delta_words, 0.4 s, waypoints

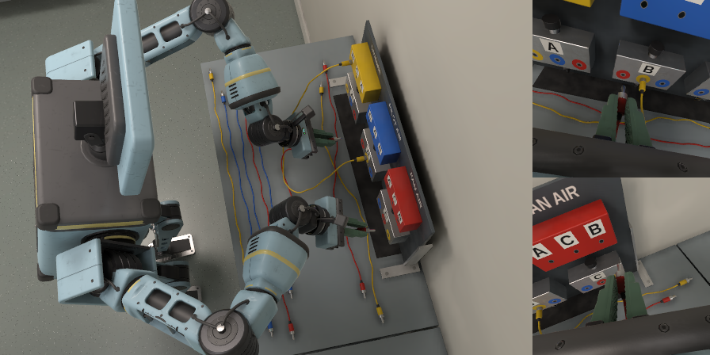R 179 1305 368, 81 59 0, 0 1 -100, 11. L 120 1385 641, 78 60 15, 19 0 -98, 11. Base. Camera 1553, -3 93 36, 100 3 0

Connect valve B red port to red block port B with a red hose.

R right 35 down 4 away 14 ccw 10 close 11 L right 40 down 58 away 8 tipaway 0 close 11 B500500500
